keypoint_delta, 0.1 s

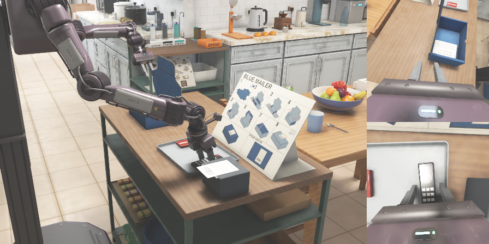R 82 666 1266, 25 95 18, 55 1 -83, 59. L -172 525 1928, 39 75 -53, -80 0 -60, 30. Base. Camera 1545, 0 38 93, 100 1 0

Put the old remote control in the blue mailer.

R500500500515500478485500523 L500500500 B500500500
